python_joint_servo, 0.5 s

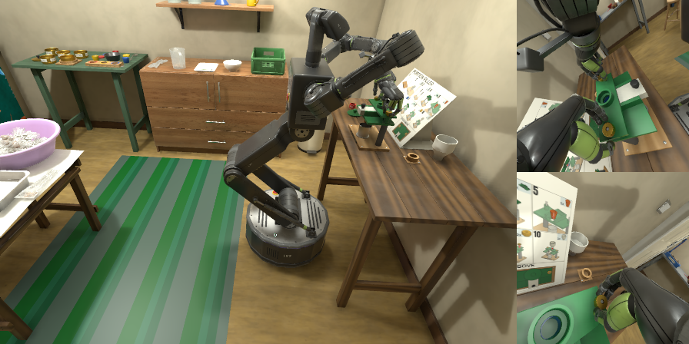R joints 136 16 -111 120 103 -94 141, 371 -81 983, 1 0 -100, 66 -75 0, 18, tips 16 31 123, 24 64 125, 6 63 124, -10 40 64, -21 39 57. L joints 114 52 -93 119 115 -60 -8, 374 92 994, 1 0 -100, -25 97 0, 37, tips 16 -21 124, 24 -72 125, 6 -73 125, -9 -40 66, -22 -39 59. Torso joints 308. Base. Camera -157 -1244 1476, -2 80 -60, 100 5 3
right.servo_j([2.371, 0.273, -1.934, 2.093, 1.798, -1.646, 2.459])
right.gripper.move(0.018)
right.move_thumb(0.016, 0.031, 0.123)
right.move_index(0.024, 0.064, 0.125)
right.move_middle(0.006, 0.063, 0.124)
right.move_ring(-0.010, 0.040, 0.064)
right.move_little(-0.021, 0.039, 0.057)
left.servo_j([1.989, 0.910, -1.626, 2.085, 2.005, -1.043, -0.146])
left.gripper.move(0.037)
left.move_thumb(0.016, -0.021, 0.124)
left.move_index(0.024, -0.072, 0.125)
left.move_middle(0.006, -0.073, 0.125)
left.move_ring(-0.009, -0.040, 0.066)
left.move_little(-0.022, -0.039, 0.059)
torso.move(0.308)
base.move(0.000, 0.000, 0.000)

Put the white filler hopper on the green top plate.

right.servo_j([2.365, 0.219, -1.955, 2.014, 1.895, -1.698, 2.596])
right.gripper.move(0.003)
right.move_thumb(0.019, 0.060, 0.111)
right.move_index(0.022, 0.048, 0.119)
right.move_middle(0.006, 0.048, 0.118)
right.move_ring(-0.010, 0.041, 0.058)
right.move_little(-0.021, 0.040, 0.053)
left.servo_j([1.976, 1.135, -1.570, 2.063, 2.113, -1.198, -0.363])
left.move_index(0.024, -0.073, 0.125)
left.move_little(-0.021, -0.039, 0.060)
